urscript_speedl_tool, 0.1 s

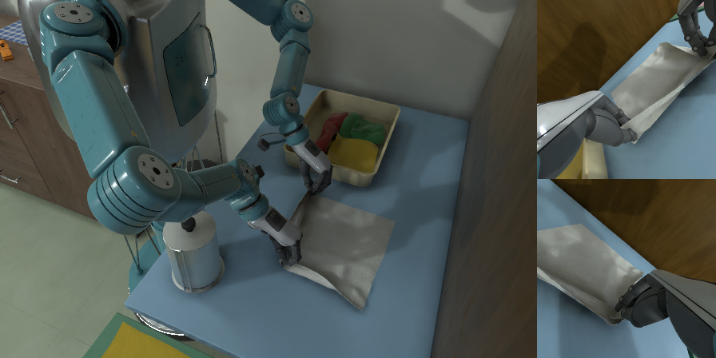R 35 754 539, 5 100 1, 84 -3 -54, 0, tips 12 47 121, 24 48 124, 4 56 126. L 114 754 739, 1 100 -6, -86 4 51, 0, tips 15 -40 125, 22 -49 125, 8 -50 126. Base. Camera 1582, 0 70 72, 100 0 0

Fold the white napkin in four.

speedl(in_tool([0.003, -0.003, 0.005, 0.00, 0.00, 0.00]), a=5) # right
rq_move(255) # right
set_thumb([-0.008, -0.104, 0.029]) # right
set_index([0.010, 0.075, 0.019]) # right
set_middle([-0.002, 0.052, 0.013]) # right
speedl(in_tool([-0.001, 0.003, 0.004, -0.03, 0.04, -0.01]), a=5) # left
rq_move(254) # left
set_thumb([-0.009, 0.113, 0.028]) # left
set_index([0.003, -0.096, 0.020]) # left
set_middle([-0.005, -0.072, 0.013]) # left
set_base([0.000, 0.000, 0.00])
